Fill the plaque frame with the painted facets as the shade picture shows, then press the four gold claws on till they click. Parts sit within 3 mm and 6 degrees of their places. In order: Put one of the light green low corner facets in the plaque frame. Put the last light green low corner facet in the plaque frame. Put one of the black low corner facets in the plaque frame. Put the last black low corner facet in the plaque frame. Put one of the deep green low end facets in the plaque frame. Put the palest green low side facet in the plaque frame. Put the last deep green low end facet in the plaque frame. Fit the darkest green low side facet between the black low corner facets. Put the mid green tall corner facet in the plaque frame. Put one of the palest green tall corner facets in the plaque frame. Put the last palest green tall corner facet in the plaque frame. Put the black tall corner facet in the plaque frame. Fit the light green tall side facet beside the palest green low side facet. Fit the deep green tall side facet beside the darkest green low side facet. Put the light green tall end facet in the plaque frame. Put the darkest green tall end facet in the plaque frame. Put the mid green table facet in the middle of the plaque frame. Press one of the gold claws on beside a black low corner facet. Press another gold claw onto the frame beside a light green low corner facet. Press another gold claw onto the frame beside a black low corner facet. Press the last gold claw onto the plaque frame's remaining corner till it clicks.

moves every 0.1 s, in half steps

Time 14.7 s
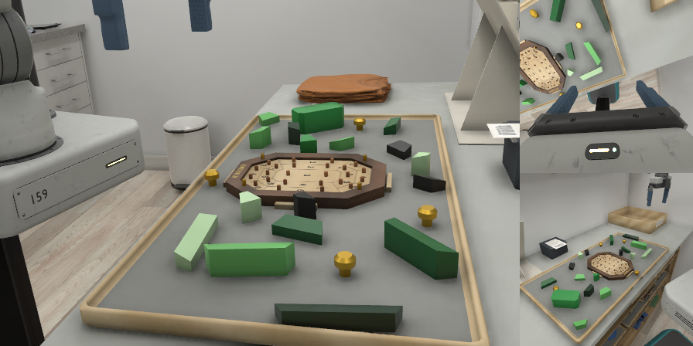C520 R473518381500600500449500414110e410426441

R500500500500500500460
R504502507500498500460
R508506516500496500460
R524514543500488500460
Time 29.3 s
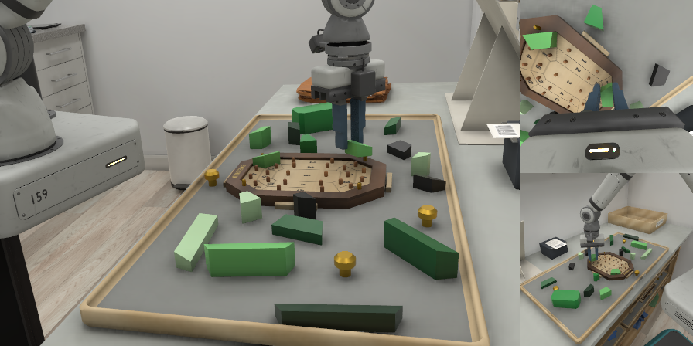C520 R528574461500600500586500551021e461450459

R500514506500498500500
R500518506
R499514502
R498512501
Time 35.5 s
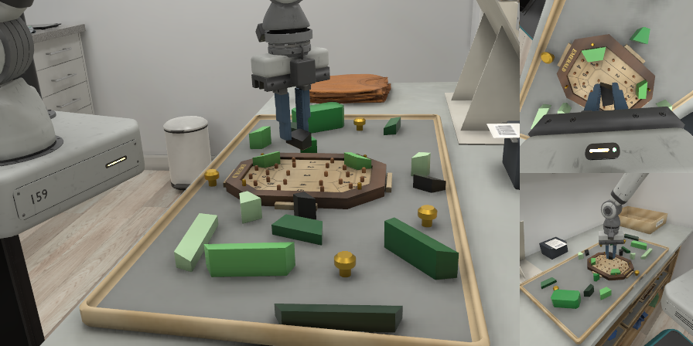C520 R503567456501600500588499548021e445438457

R391514448501492502500
R417522460
R448528474500496500500
R476528488
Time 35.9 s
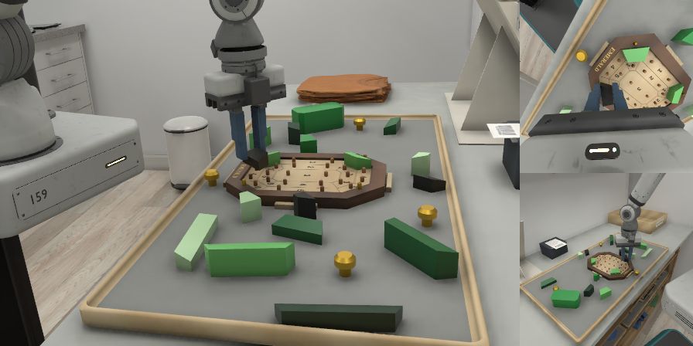C520 R488572449501600501586499551021e438434452

R491520496
R498508499
hold
hold
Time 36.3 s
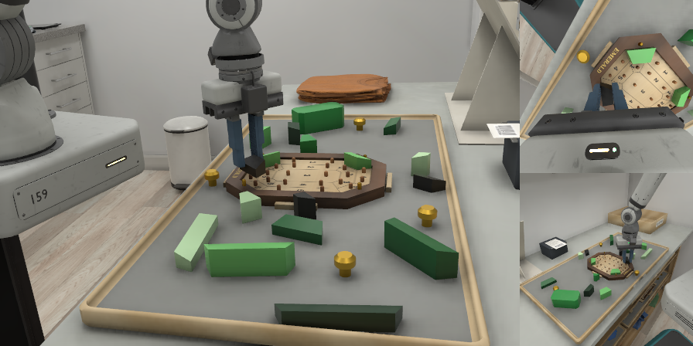C520 R487573448500600500586500551021e440435452

R500508500
R498514501
R498518501
R500514500
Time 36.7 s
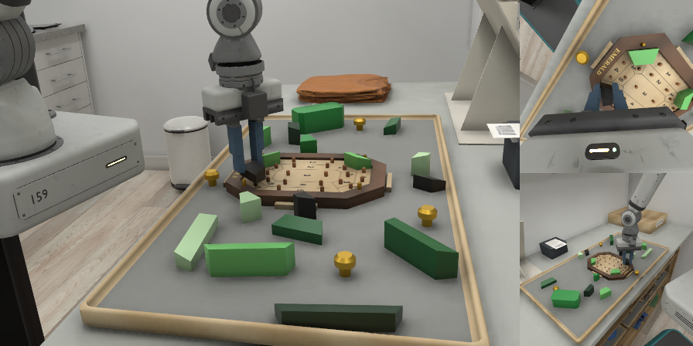C520 R487576448500600500586500551021e442436452

R500512500
R500512500
R500512500
R500512500
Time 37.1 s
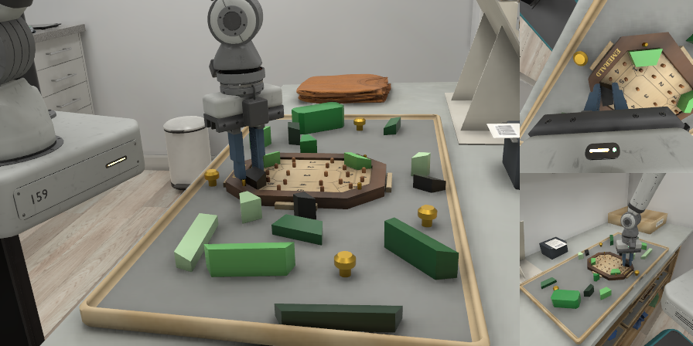C520 R487578448500600500586500551021e444437452

hold
hold
R500504500500500500510
hold
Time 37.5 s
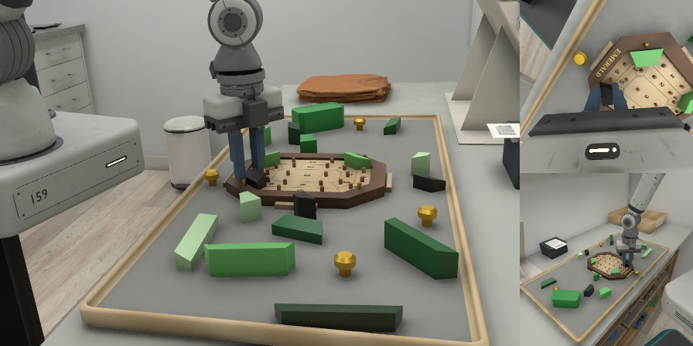C520 R487579448500600500586500551021e444437452

hold
hold
hold
hold
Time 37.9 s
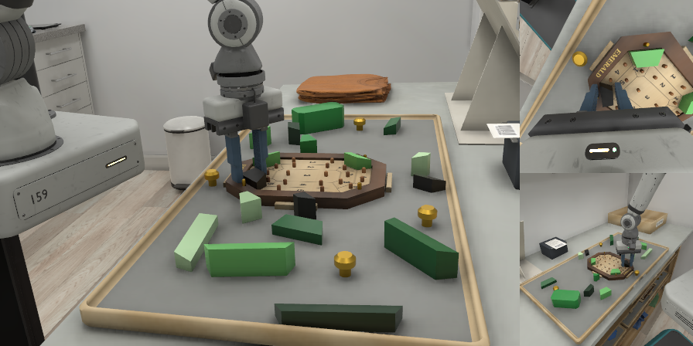C520 R487579448500600500586500551031e445438452

R500478500500500500505
R502458499
R510450499
R526458497500498500500
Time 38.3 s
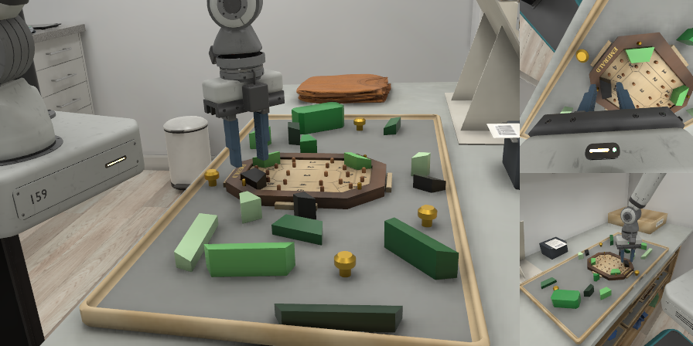C520 R488572448501600500586500551036e440435452

R562474492501494502500
R592488486501492502500
R614498485500492500500
R622500485500490500500
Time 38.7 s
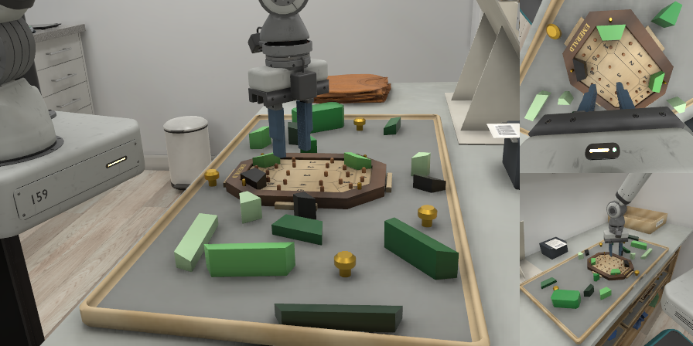C520 R504570446500600500583500555036e446438451

R622498485500490500500
R622500485499490498500
R624504484499490498500
R622506485499490498500
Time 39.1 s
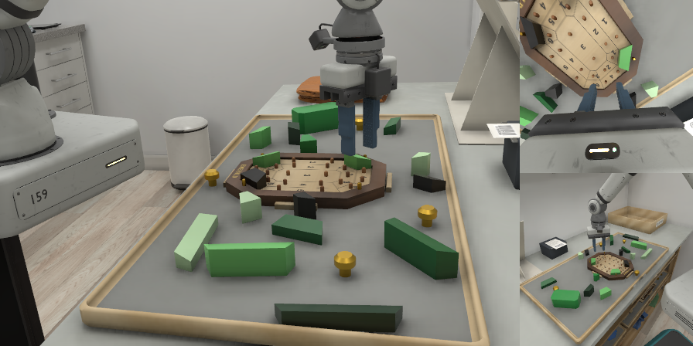C520 R532570443499600500579500562036e460449450

R612512485500492500500
R596514487499492498500
R566512491
R536508497
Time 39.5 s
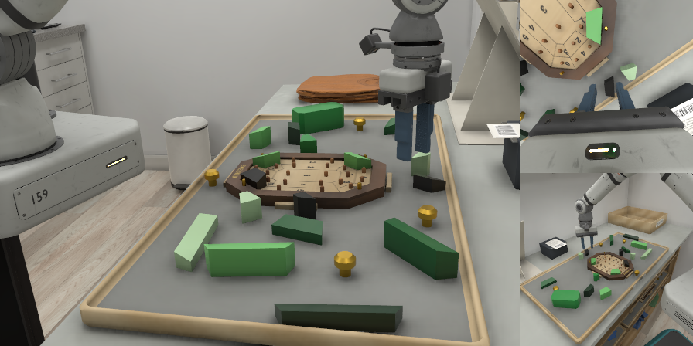C520 R548572442500600500576500565036e472461448

R512504499
hold
hold
hold
R502512501
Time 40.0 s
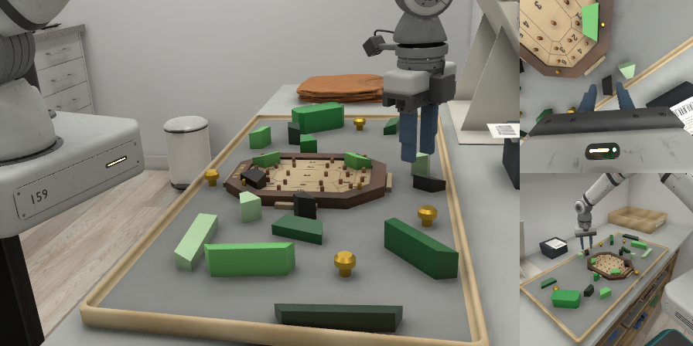C520 R550573441500600500576500565036e473462448

R507528502500498500500
R504540501
R502540499
R498530501
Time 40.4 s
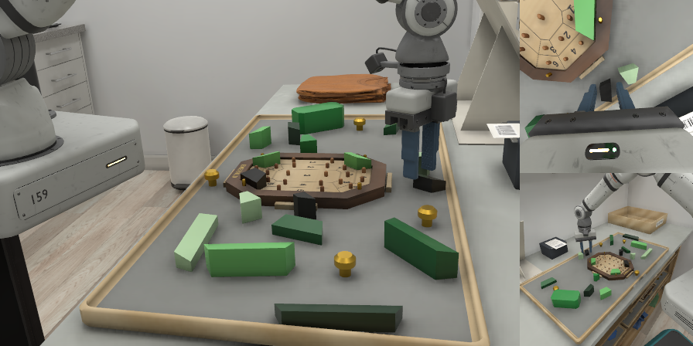C520 R551580441500600500575500566036e475466448

R500520500
hold
R500502500
hold
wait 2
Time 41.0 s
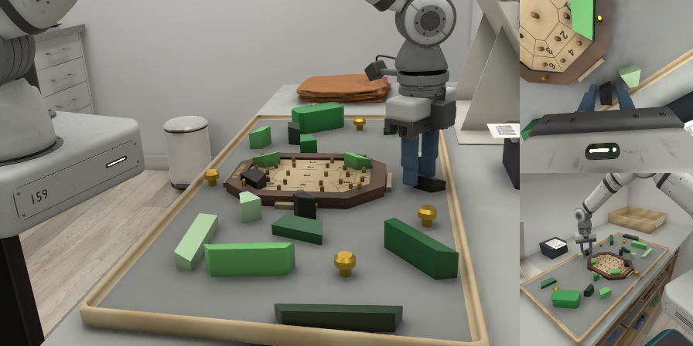C520 R551582442500600500575500566036e476468448

R500498500500500500464
hold
hold
hold
